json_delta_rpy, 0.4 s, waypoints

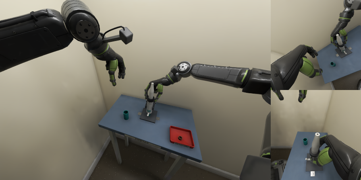R 473 -199 155, -31 39 -87, 79 61 -1, 32, tips 15 23 124, 25 70 126, 6 71 124, -10 40 64, -21 39 58. L 469 -28 301, 0 -1 -100, -86 51 0, 52, tips 15 -13 124, 23 -80 125, 6 -80 125, -10 -40 66, -21 -39 59. Base. Camera 109 -21 485, 80 -19 -57, -23 -97 0

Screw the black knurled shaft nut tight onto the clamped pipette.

{"right": {"position": {"x": -1.1, "y": -0.6, "z": 1.0}, "rotation": {"roll": -0.2, "pitch": -0.3, "yaw": -28.3}, "grip": 0.18, "thumb": {"thumb_x": 2.8, "thumb_y": 24.1, "thumb_z": -6.5}, "index": {"index_x": -2.7, "index_y": -14.9, "index_z": -3.9}, "middle": {"middle_x": -0.3, "middle_y": -10.4, "middle_z": -3.0}, "ring": {"ring_x": 0.0, "ring_y": 0.0, "ring_z": -4.2}, "little": {"little_x": 0.5, "little_y": 0.6, "little_z": -2.7}}, "left": {"position": {"x": -0.5, "y": -0.2, "z": 0.3}, "thumb": {"thumb_x": 0.1, "thumb_y": -0.1, "thumb_z": 0.0}, "index": {"index_x": 0.0, "index_y": 0.1, "index_z": 0.0}, "middle": {"middle_x": 0.0, "middle_y": 0.1, "middle_z": 0.0}, "ring": {"ring_x": 0.0, "ring_y": 0.0, "ring_z": -0.4}, "little": {"little_x": 0.2, "little_y": 0.0, "little_z": 0.0}}, "base": {"forward": -0.2, "left": 0.1, "turn_left": 0.0}}
